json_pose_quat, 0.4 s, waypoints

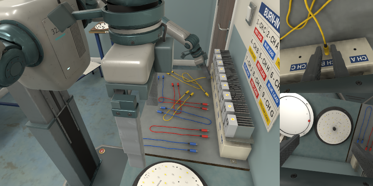R 463 -330 474, 0 0 -100, 0 100 0, 128. L 683 483 53, 48 0 -88, 1 100 1, 22. Base. Camera 522 -537 720, -22 75 -62, 97 21 -9
{"right": {"position": [0.463, -0.330, 0.474], "rotation": [0.001, 0.000, -1.000, -0.001], "gripper": 0.128}, "left": {"position": [0.683, 0.483, 0.053], "rotation": [0.249, 0.007, 0.969, 0.001], "gripper": 0.022}, "base": [0.000, 0.000, 0.000]}

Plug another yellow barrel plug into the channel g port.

{"left": {"position": [0.647, 0.452, 0.089], "rotation": [0.248, -0.080, 0.965, 0.023], "gripper": 0.025}}
